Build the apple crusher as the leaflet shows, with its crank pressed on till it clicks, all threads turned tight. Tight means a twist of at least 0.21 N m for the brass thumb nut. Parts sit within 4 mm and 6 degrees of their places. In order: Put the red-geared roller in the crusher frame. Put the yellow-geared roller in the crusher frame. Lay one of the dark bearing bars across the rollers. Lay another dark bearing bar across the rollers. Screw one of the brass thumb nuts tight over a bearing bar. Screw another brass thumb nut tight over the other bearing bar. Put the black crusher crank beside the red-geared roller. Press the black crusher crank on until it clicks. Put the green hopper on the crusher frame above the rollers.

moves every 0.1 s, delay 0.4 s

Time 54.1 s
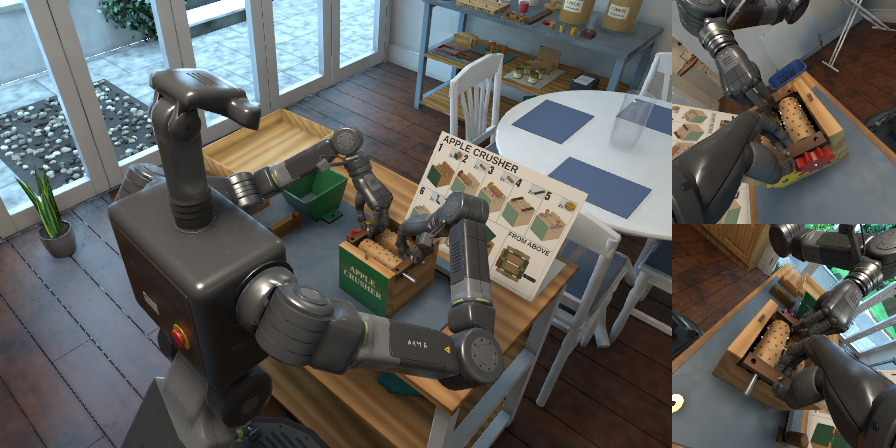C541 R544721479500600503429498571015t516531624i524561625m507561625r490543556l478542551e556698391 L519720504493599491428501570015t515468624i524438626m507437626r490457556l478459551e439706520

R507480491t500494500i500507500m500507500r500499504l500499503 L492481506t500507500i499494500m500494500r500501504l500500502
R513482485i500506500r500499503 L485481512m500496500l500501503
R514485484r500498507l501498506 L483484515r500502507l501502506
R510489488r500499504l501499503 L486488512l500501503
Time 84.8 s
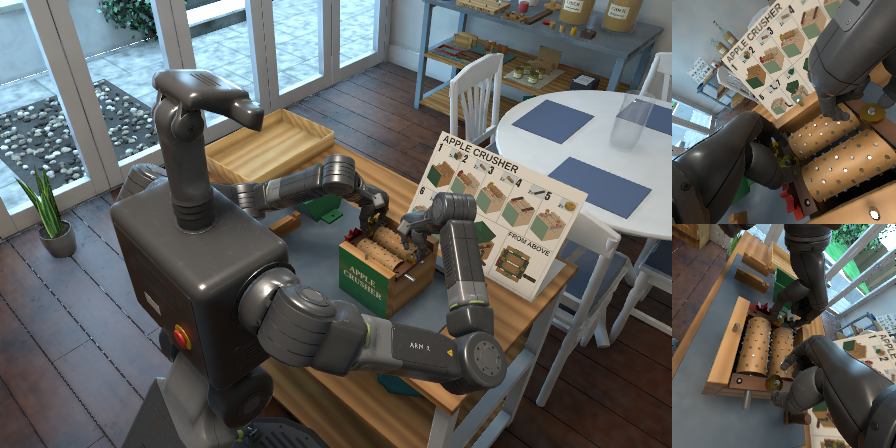C541 R541718480500600500458500591020t513522625i515570625m506543574r490540566l478539560e557699387 L520718507500600500429500430022t520481625i515431626m506457574r490460566l479461560e438710517

Li502506499
Ri500497500 Li501505499
L499499499
hold
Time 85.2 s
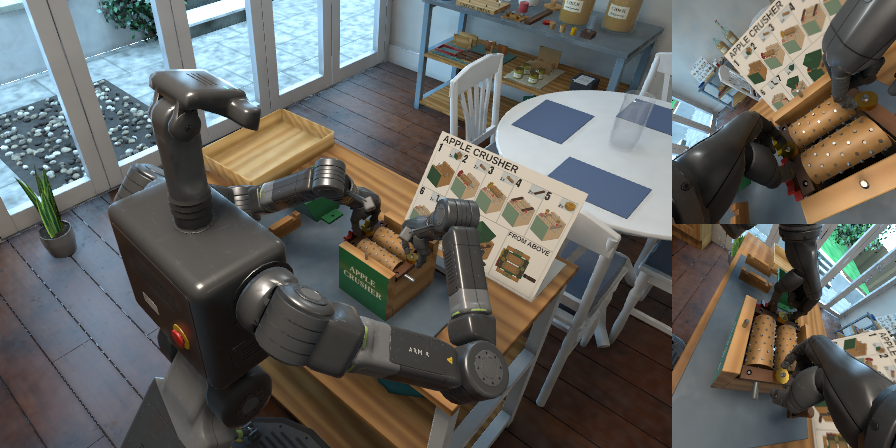C541 R547718478500600500458500591019t515524625i515572626m506543574r490540566l478539560e557697386 L519718501500600500429500430018t514475624i514426626m506457574r490460566l479461560e442711514

Ri500497499 Lt501501501
R496499505i500497499 L503499504
R491499515i500497499 L510498511
R483498514 L506499518t502500500i499500500
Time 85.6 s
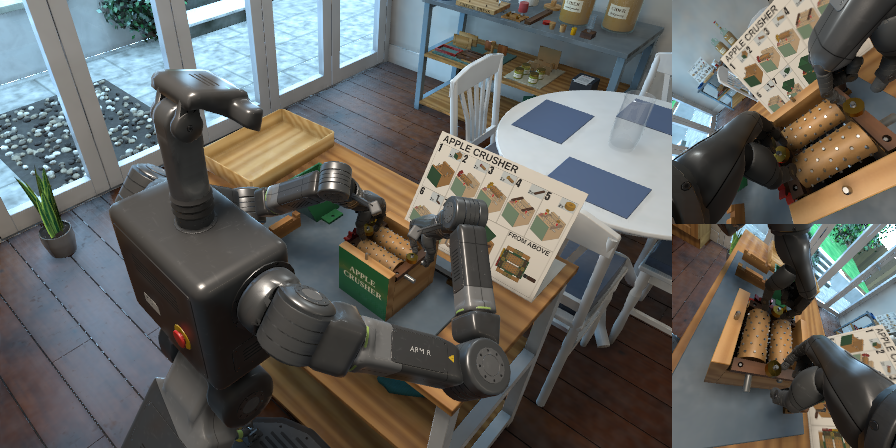C541 R549718478500600500458500591018t515524625i515571626m506543574r490540566l478539560e557697386 L520718500500600500429500430017t514476624i515430625m506457574r490460566l479461560e443711514

R475499502i500501500 L492499524t501500500i499499501
R477499487 L479499516t500499499e478500512
R489500478 L474499502t495495499
R507500484 L485500487t493493499
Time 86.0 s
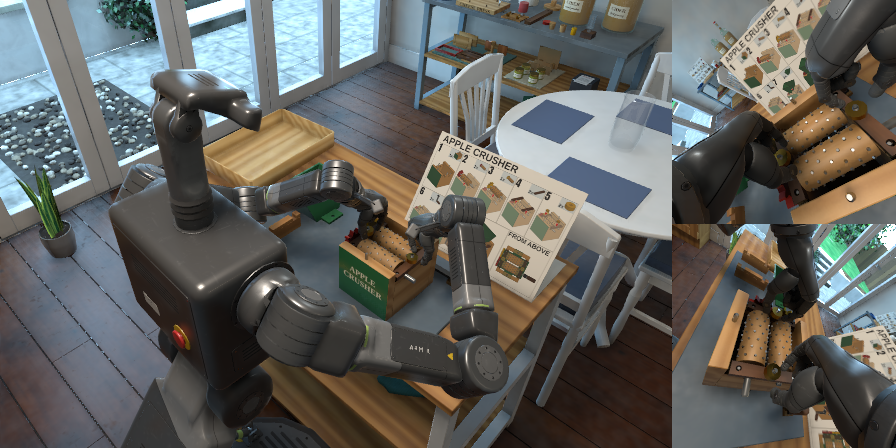C541 R547718482500600500458500591017t515524625i515568625m506543574r490540566l478539560e557698390 L523718502500600500429500430017t515477625i515432625m506457574r490460566l479461560e443710514

R524499499 L505500477t497498499
R522499513 L518501483t497501500i501502499
R509499520 L523500498t500501500i501504499
R489500515i500498500 L512500514i501504499
